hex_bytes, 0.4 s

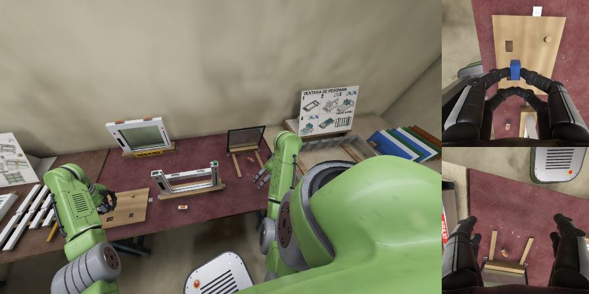R 238 637 362, 0 100 0, -90 0 -43, 126, tips 18 -74 147, 18 74 147, -18 74 147, -18 -74 147. L -502 675 243, 0 100 1, -18 -1 98, 10, tips 18 12 146, 18 -14 146, -18 -4 143, -18 5 143. Base. Camera 798, 0 75 66, 100 0 0

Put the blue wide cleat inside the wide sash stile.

800800800800800800000800800800800800800800800800800800800524996470800800800FFF800800800800800800800800800800800800800800800
